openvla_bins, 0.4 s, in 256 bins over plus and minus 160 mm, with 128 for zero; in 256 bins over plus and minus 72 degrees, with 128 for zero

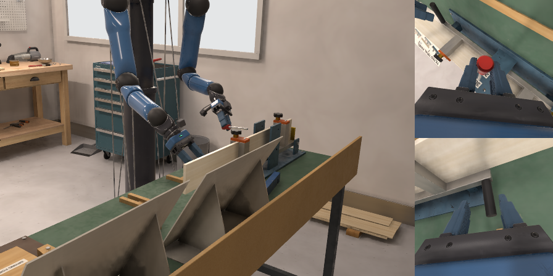R -37 85 1616, 67 73 -15, -57 37 -73, 54. L 83 -55 1937, 21 76 -62, 60 40 69, 27. Base. Camera 634, 3 -96 -28

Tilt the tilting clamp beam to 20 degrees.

128 128 128 128 128 128 146 150 140 132 122 111 142 46 128 128 128
